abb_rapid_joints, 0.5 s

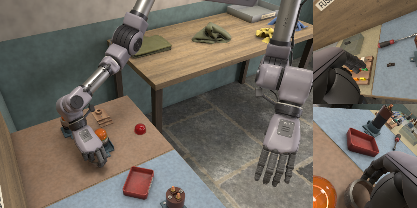R joints 33 10 41 48 -70 -90, 538 -273 41, 0 0 -100, 35 94 0, 52, tips 14 11 124, 23 79 125, 5 78 125, -11 40 61, -27 38 55. L joints 6 1 113 1 -82 1, 497 276 249, 0 0 -100, -100 0 0, 96, tips 15 12 123, 26 -105 124, 5 -106 125, -16 -106 122, -40 -102 103. Torso joints 656. Base. Camera 1069 230 819, -72 -35 -60, -43 90 0
T_ROB_R: MoveAbsJ [32.5,10.2,40.7,47.8,-69.6,-90.2], vmax, fine, tool0;
T_ROB_R: g_MoveTo 52.4;
T_ROB_R: Set_thumb [14.4,11.3,124.3];
T_ROB_R: Set_index [23.4,79.0,125.0];
T_ROB_R: Set_middle [5.0,78.4,125.3];
T_ROB_R: Set_ring [-11.4,40.4,61.0];
T_ROB_R: Set_little [-27.2,37.8,55.2];
T_ROB_L: MoveAbsJ [6.2,1.4,113.0,1.2,-82.1,0.6], vmax, fine, tool0;
T_ROB_L: g_MoveTo 96.0;
T_ROB_L: Set_thumb [15.0,12.0,123.1];
T_ROB_L: Set_index [25.9,-105.4,124.4];
T_ROB_L: Set_middle [5.0,-106.2,125.3];
T_ROB_L: Set_ring [-16.1,-106.3,121.7];
T_ROB_L: Set_little [-39.7,-102.0,103.2];
Set_torso [655.8];
Set_base [0.0,0.0,0.0];

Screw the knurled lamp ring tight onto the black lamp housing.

T_ROB_R: MoveAbsJ [29.8,12.4,60.4,47.6,-94.4,-94.3], vmax, fine, tool0;
T_ROB_R: g_MoveTo 38.0;
T_ROB_R: Set_thumb [16.0,35.2,120.4];
T_ROB_R: Set_index [22.5,66.5,123.1];
T_ROB_R: Set_middle [5.0,64.8,122.2];
T_ROB_R: Set_ring [-11.5,41.4,57.4];
T_ROB_R: Set_little [-27.4,39.6,51.3];
